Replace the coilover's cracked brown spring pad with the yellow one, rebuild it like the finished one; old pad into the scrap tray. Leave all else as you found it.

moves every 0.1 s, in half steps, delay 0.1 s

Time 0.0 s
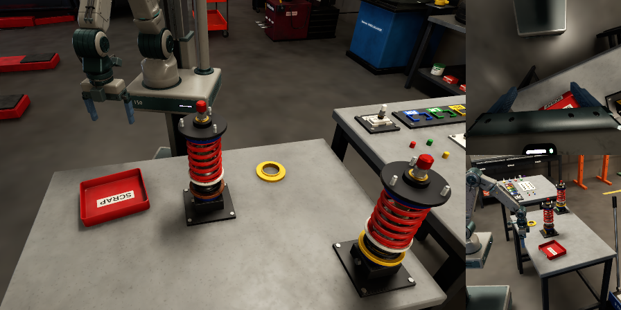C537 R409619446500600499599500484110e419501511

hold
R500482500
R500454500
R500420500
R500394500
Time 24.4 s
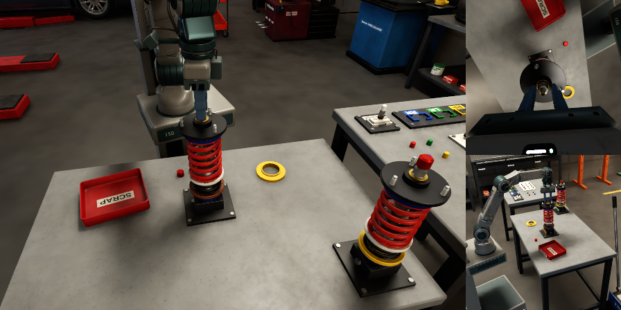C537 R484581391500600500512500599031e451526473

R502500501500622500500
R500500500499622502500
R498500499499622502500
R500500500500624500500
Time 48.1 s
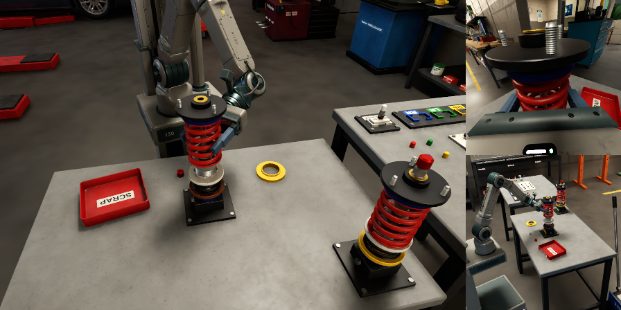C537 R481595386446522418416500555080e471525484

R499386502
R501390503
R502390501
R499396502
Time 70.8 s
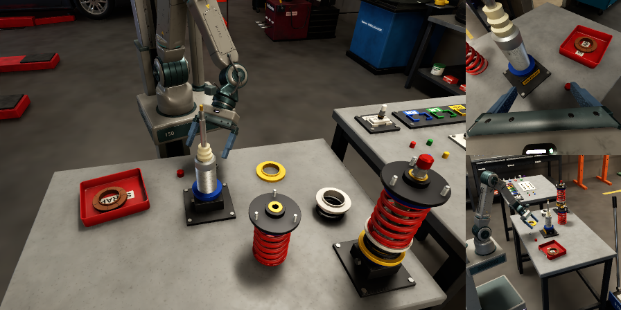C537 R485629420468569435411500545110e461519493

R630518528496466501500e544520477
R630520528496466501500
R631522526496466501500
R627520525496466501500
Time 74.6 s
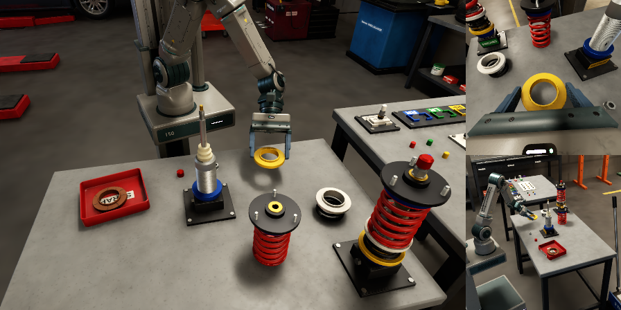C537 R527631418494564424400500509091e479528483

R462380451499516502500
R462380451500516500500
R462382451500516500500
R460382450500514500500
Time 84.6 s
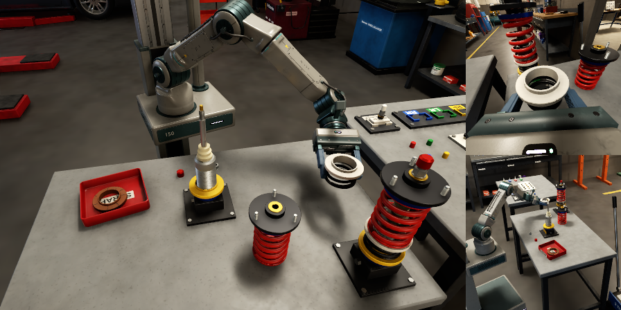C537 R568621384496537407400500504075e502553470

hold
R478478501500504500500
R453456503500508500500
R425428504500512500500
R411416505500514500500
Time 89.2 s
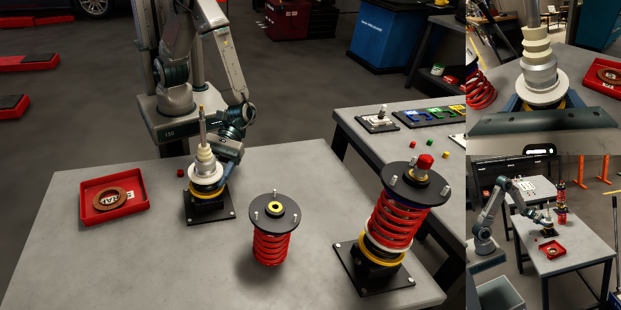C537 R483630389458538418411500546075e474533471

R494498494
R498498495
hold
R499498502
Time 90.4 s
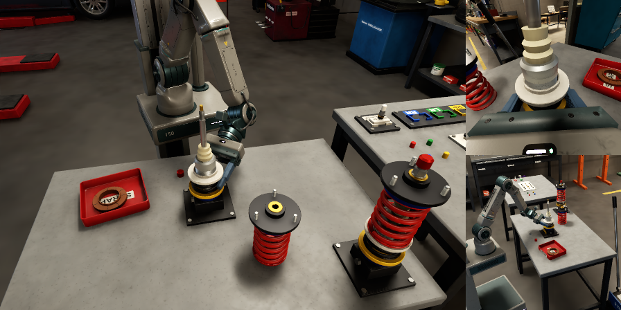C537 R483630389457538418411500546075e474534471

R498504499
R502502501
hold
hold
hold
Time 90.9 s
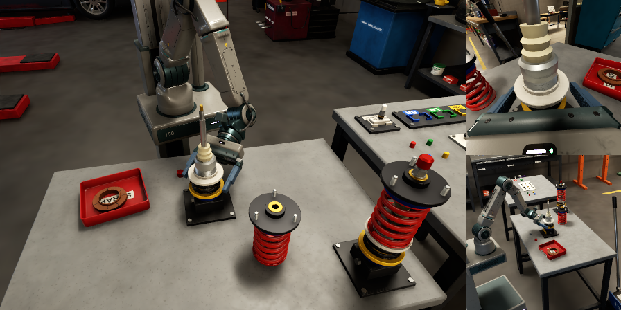C537 R482631388457538418411500546110e475534470

R514494528
R533488558
R559482580497500501500
R580486574496498501500
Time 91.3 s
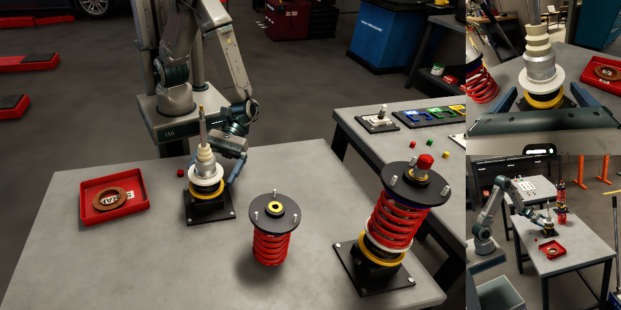C537 R487629396457537418411500546110e476533473

R604502530492494504500
R616516477490492505500
R611524428489490507500
R598522407488488504500e552574448
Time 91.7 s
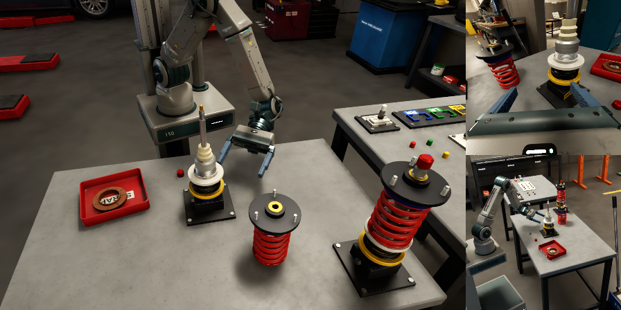C537 R508631399460532414409500542110e486537474

R584520391488488504500
R573520388488490504500
R557516403490490503500
R541510425493492502500
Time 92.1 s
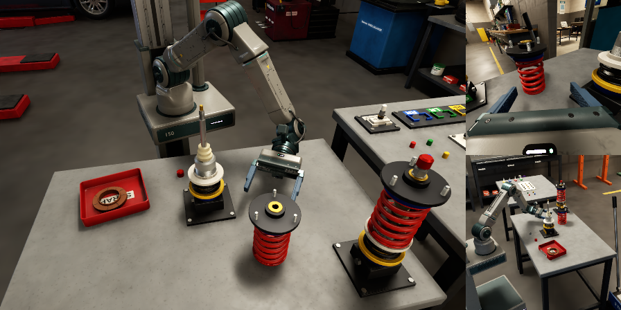C537 R525635378465523409407500536110e496553464

R521504457
R506502483497498501500
R499498497
hold
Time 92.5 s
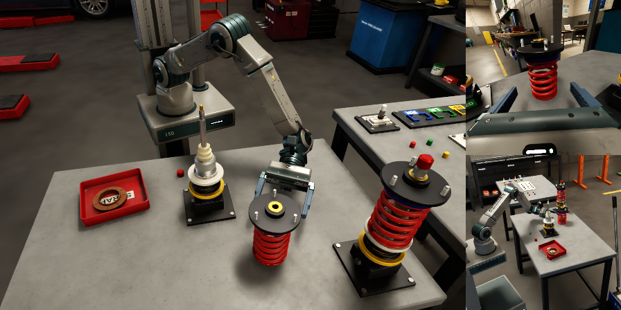C537 R529636371467521408406500534110e499560461

hold
hold
R492506480
R485514459
R476520435
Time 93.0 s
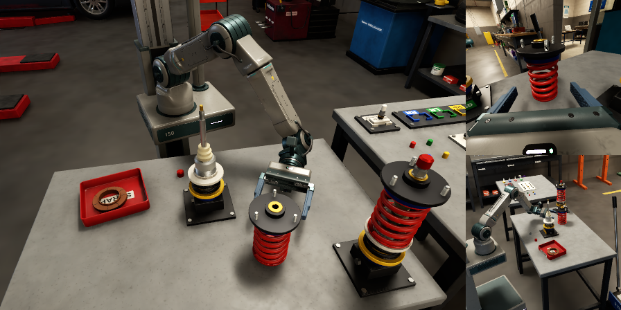C537 R528636368467521408406500534110e499560460

R473520425
R473516425e481532464
R479512438
R484506454
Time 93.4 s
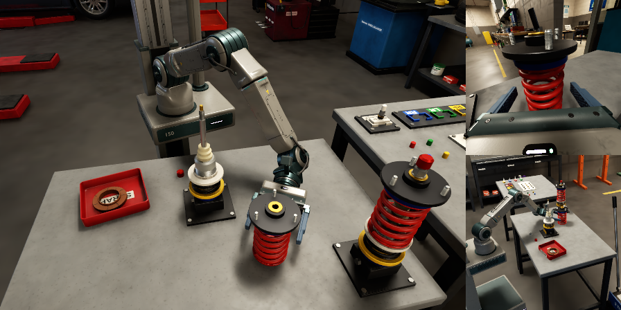C537 R523640354467521408406500534110e497567454

R490502469500498500500
R494500485
hold
hold
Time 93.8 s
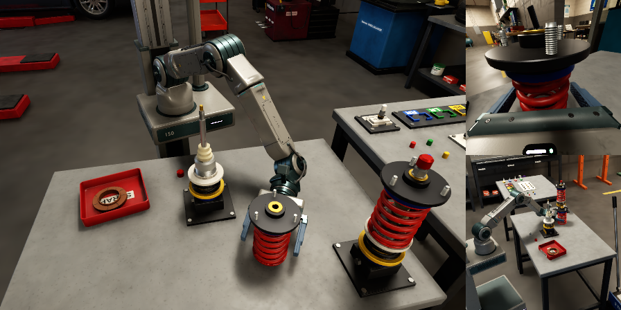C537 R521641348467521408406500533110e495570450

R500500500500500500460
R500500500500500500460
R500500500500500500460
R500500500500500500460
R500500500500500500490
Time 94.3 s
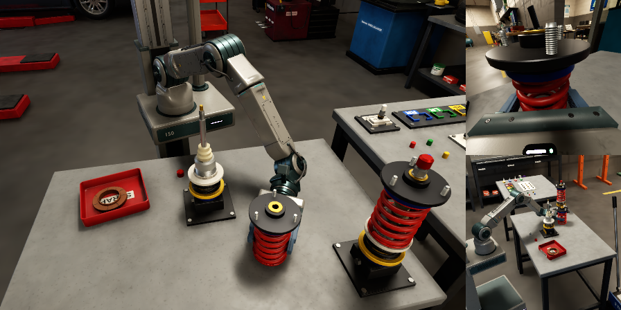C537 R521641348467521408406500533080e495570450

R500500500500500500490
R500500500500500500490
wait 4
R500478500
R500454500
R500418500
R499392502
R499384502e473440522
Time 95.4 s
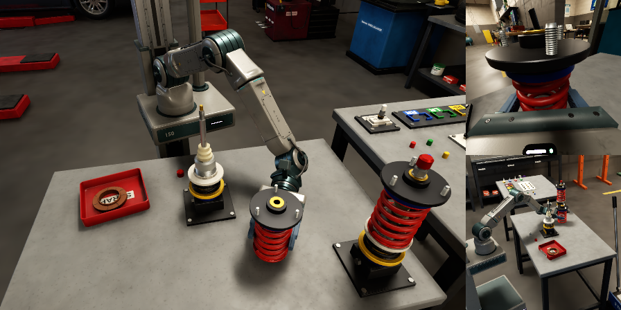C537 R521634348467521408406499533080e494565452

R499392502
R497414501
R499438502
R501466503
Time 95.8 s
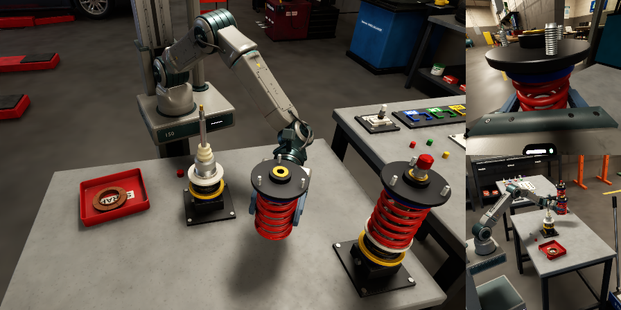C537 R521614348467521408406500533080e489555457

R499482502
hold
hold
hold
hold
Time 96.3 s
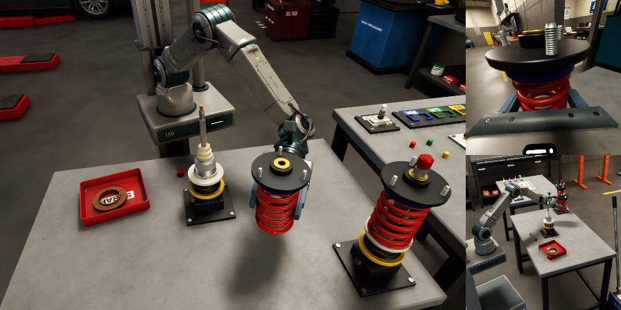C537 R521611348467521408406500533080e488553458

R499492504
R499490504
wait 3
R490468511498502499500
R480440521498504499500
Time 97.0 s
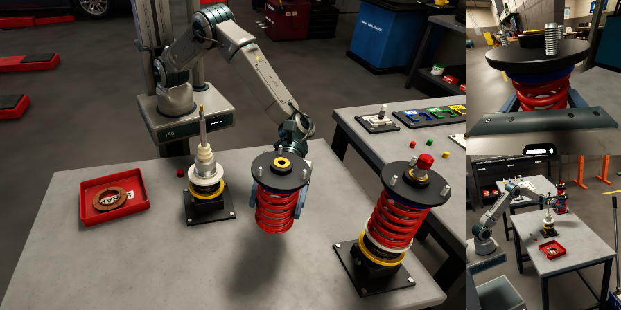C537 R521611348467521408406500533080e488553458

R468406531498508499500
R462396536500510500500
R460388537500510500500
R459384539500510500500
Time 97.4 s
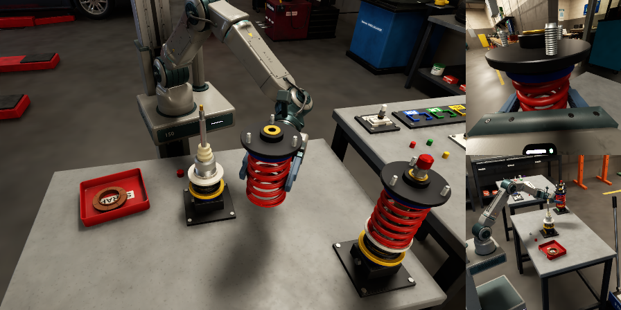C537 R515594354462521410408500538080e484543464

R457386540500510500500e457444544
R455388544500510500500
R447396549500510500500
R441402556500510500500
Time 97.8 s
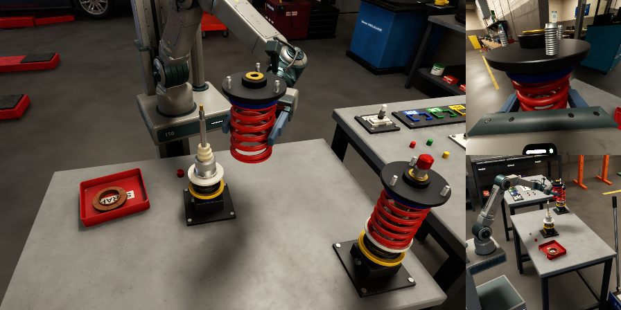C537 R506572362457521413410500545080e475532474

R433418566498510499500
R424436573497512501500
R418468579499512502500
R418496578500510500500
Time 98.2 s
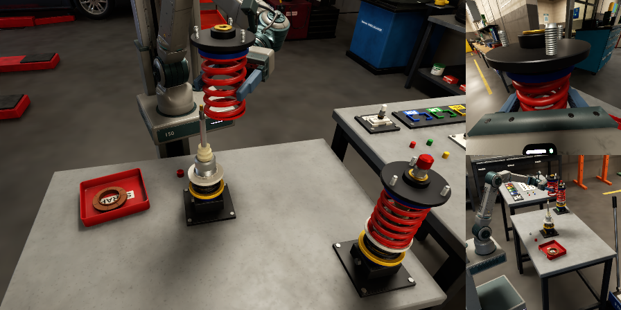C537 R492557375450520416414500551080e466522487

R437538559500508500500
R462570536
R487592513
R496594505
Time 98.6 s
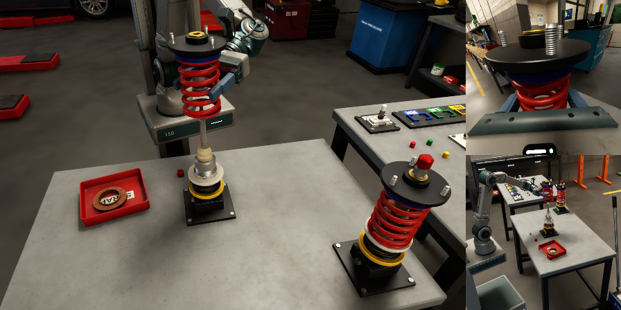C537 R481567386447520418416501555080e460518496

R499586502
R501574503
R501552503
R499532502
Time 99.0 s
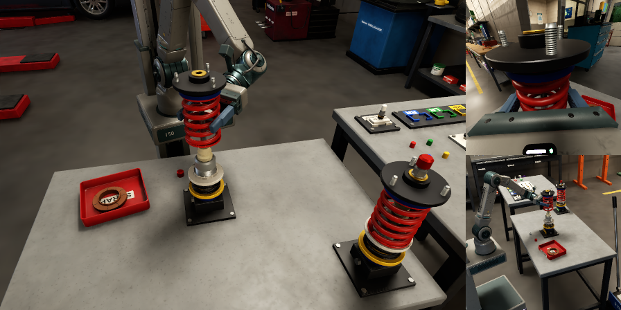C537 R481585386446520418416500555080e465521489

R499512504
hold
hold
hold
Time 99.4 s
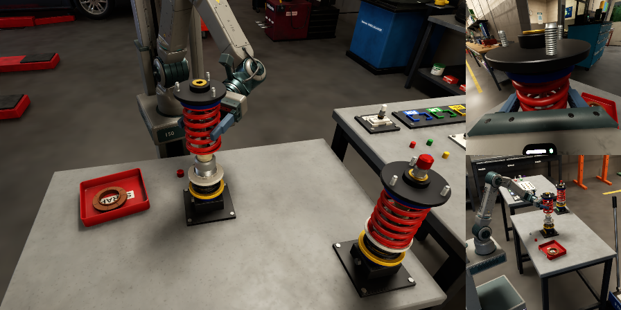C537 R481588386446520418416500555080e466522487

hold
R500496500
R501500498
R500508500
R499512502
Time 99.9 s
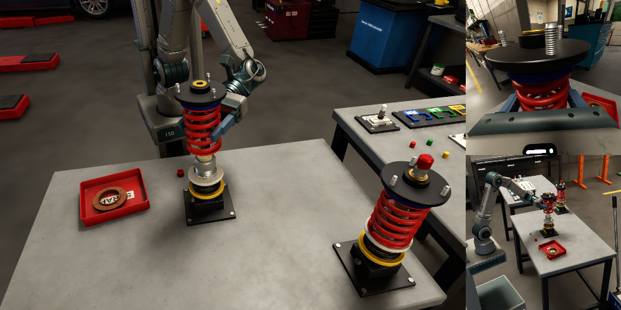C537 R481589385446521418416500555080e466522486

R499516502
R499514502
R499508502
hold
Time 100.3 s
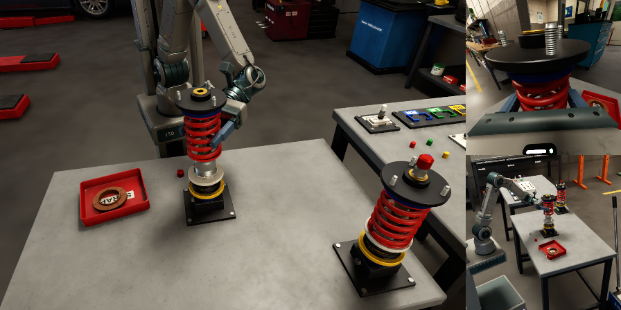C537 R481593385446520418416500555080e468524484

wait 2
R499496504
R499500504
R499514502
R499528502
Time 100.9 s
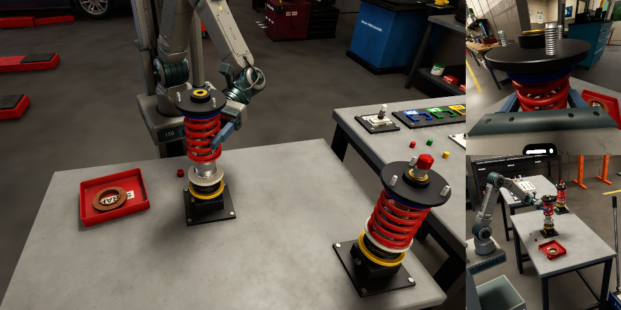C537 R481594385446520418416500555080e468524484

R499538502
R499538502500500500500
R499534502e508516475
R499528502
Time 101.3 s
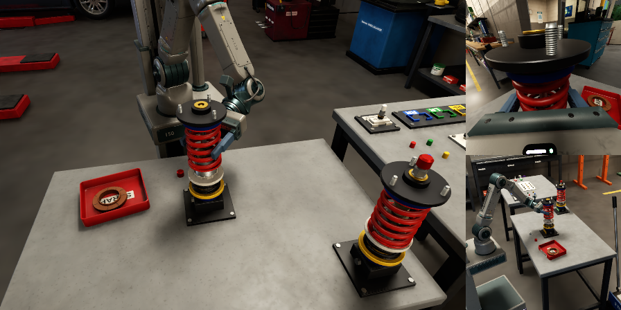C537 R481602385447521418416500555080e471527480

R497522503
R499516504
R499508502
hold
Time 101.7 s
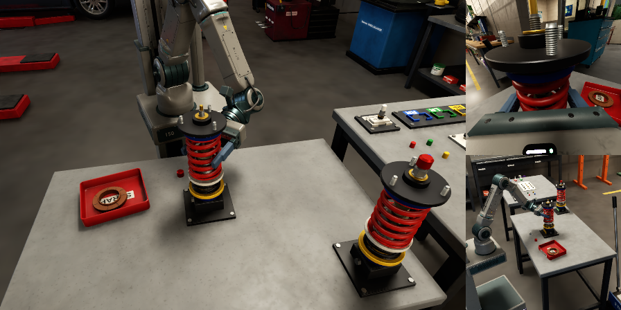C537 R480608385446521418416500555080e472529476

hold
hold
R499496502
R499502502500500500531
R499502502
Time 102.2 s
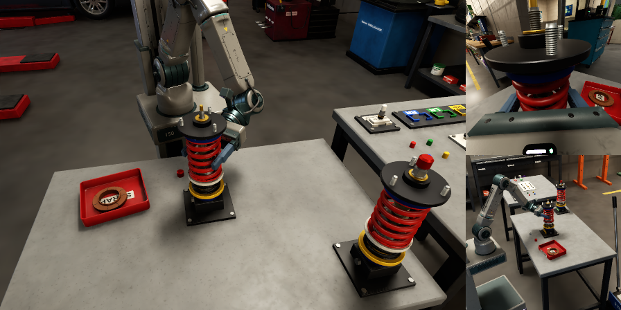C537 R480609385446521418416500555080e473530475

hold
hold
hold
hold
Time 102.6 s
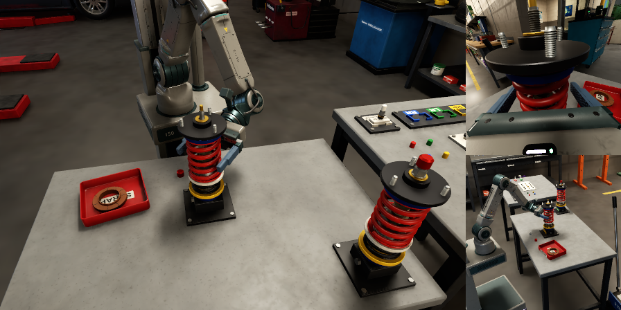C537 R480609385446520418416500555110e473530475

R500502500
hold
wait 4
R501502498
hold
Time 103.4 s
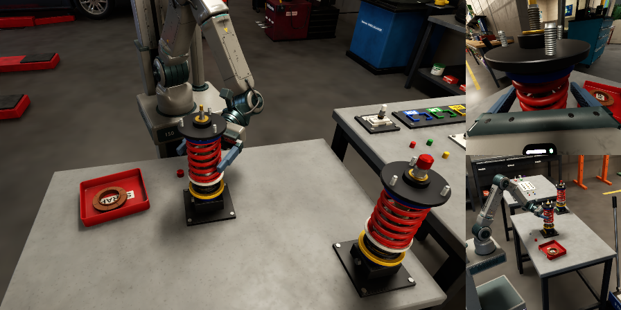C537 R480610385446521418416500555110e473530475

hold
hold
R514494522
R531488546
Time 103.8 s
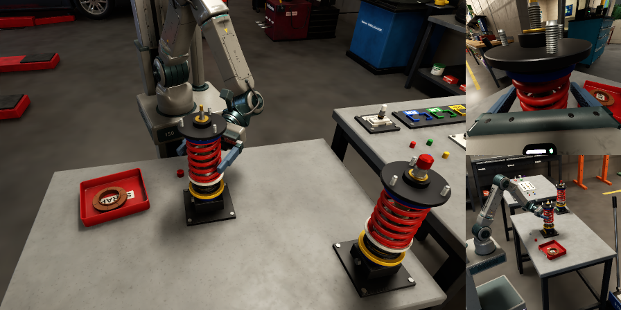C537 R481610385446521418416500555110e473530475

R548486576503500497500
R553496590511502491460
R546526592533506478460
R534558586555510464460
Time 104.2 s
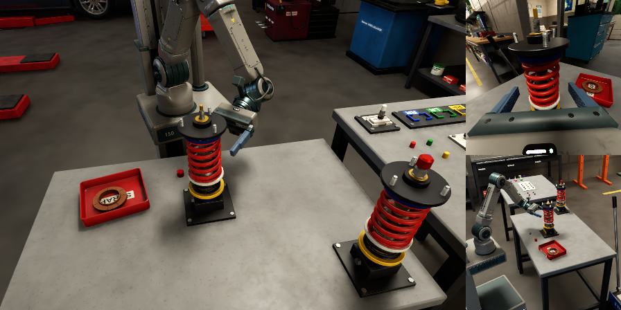C537 R490609401447528420417500555087e474527482

R518578578567512453462
R511582573568512449500
R502580568569512448500
R493576563567512447500
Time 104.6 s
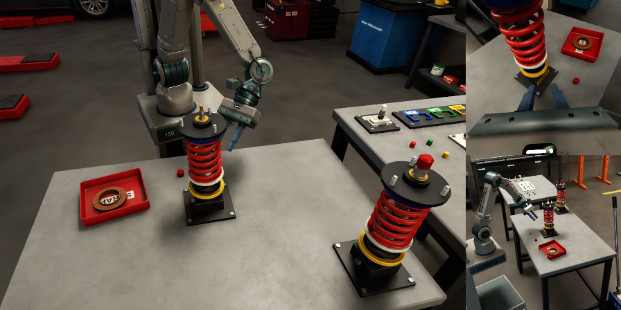C537 R494624417458574447421500561034e467522487

R483572555566512444500
R477568549561512445500
R474552533550510454500e433508462
R476536521535508466500e441512463
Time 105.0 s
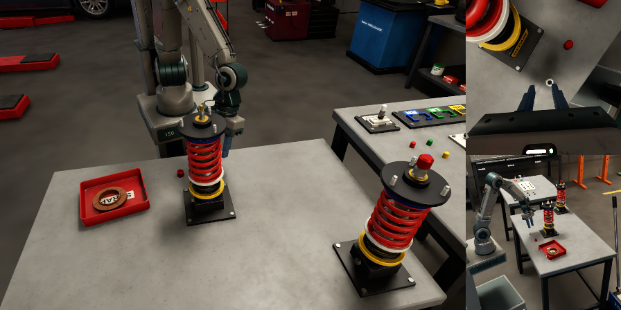C537 R491638428488599488426500567034e455521485

R485520512520504479500
R494508504
hold
hold
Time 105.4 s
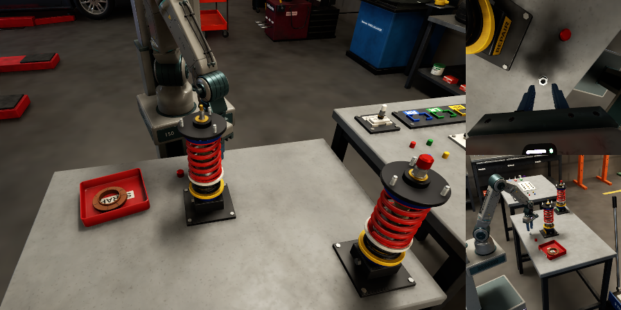C537 R488642430500600500428501569034e447522480

hold
hold
R500522500
R500544500
R500552500502500501500
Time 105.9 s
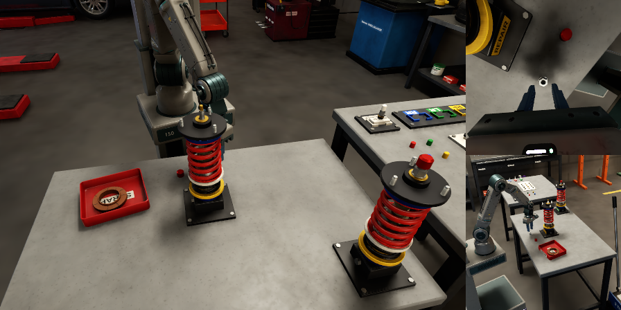C537 R488645430500600500428500569034e447523479

R500542500
R499526502
hold
hold
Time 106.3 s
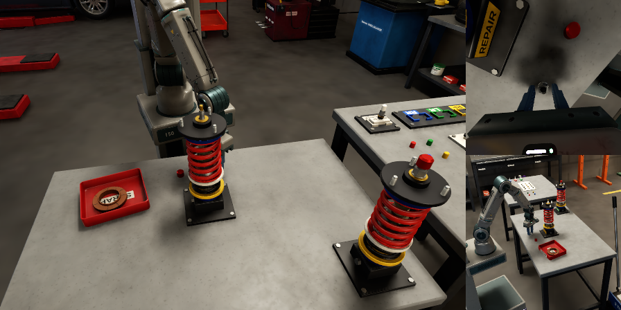C537 R488652430500600501428500569034e449526473

hold
R499500497500500500466
hold
R500500500
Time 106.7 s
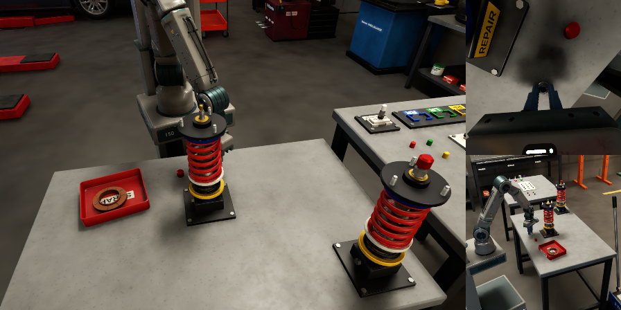C537 R488652430500600500428500569018e449526473

hold
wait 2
R500468500
R499434497
R498398493499502502500
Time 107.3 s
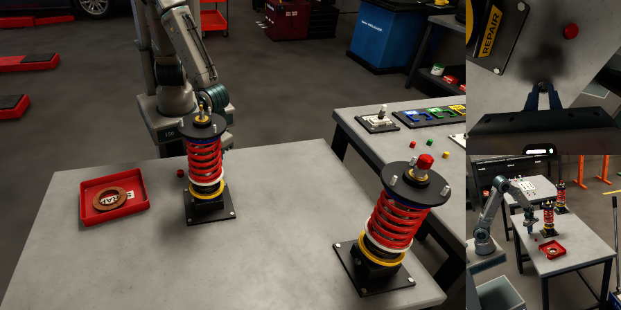C537 R488648430500600500428500569018e449525474

R499380489
R499368489500502500500
R499368489501504498500
R500368487
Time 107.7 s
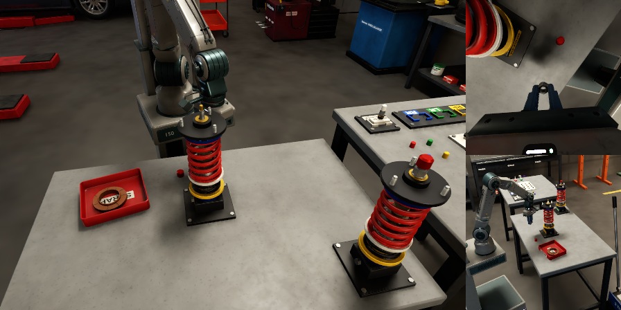C537 R488623428500600500429500570018e446518489

R501368485502502501500
R499368478500502500500
R497374465500504500500
R496382446500504500500
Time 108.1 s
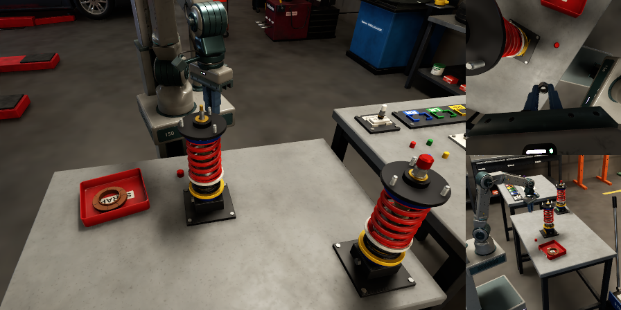C537 R488596425500600500430501571018e446515499

R494394424501504503500
R491410404502504501500
R490430389500504500500
R490454389500504500500
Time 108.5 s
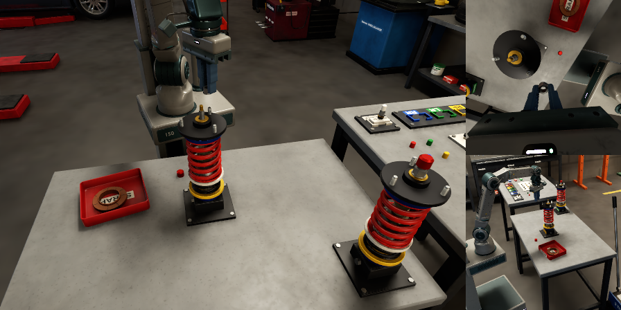C537 R486575409500600501432500573018e446518490

R493474398
R494502430
R496520463
R498520489497502501500
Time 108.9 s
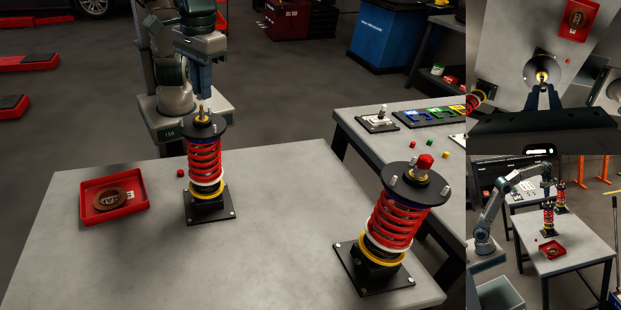C537 R485571392500600501433499574018e447527471

hold
hold
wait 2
R500510500
R500520500
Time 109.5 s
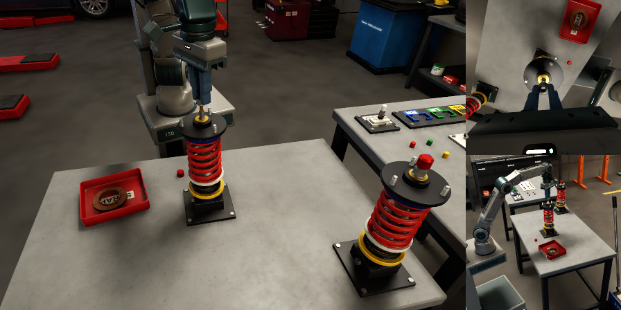C537 R485573391500600500434500575018e447527470

R500526500
R500524500
R500514500
hold
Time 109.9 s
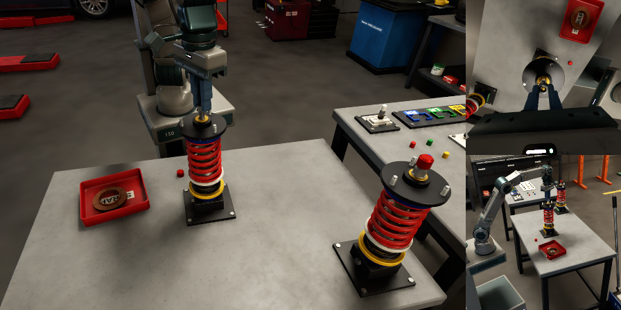C537 R485577391500600500434500575018e447527471

R500500500
hold
R500502500
R500512500
R500520500
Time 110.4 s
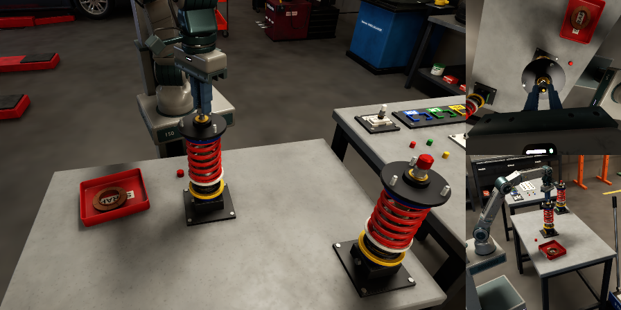C537 R485578391500600500434500575018e447527471

R500516500
hold
hold
R502506501500548500500
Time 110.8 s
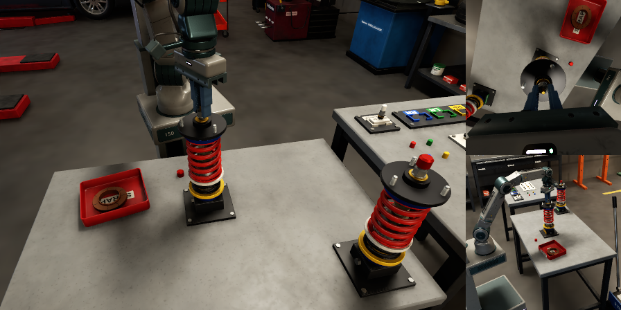C537 R484580391500600500434500575018e446527471

R502506501500596500500
R500506500500620500500
R500504500500622500500
R500504500500624500500
